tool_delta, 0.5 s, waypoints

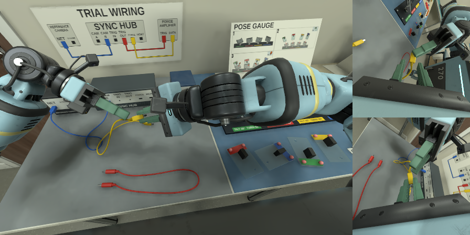R -86 281 237, -80 54 26, -27 -71 64, 11. L -136 275 238, 83 52 -20, 27 -70 -66, 32. Base. Head -8 50. Camera 461, 0 77 64, 100 0 0

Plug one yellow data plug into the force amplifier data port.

R500500500500500500489 L501503523500501502500
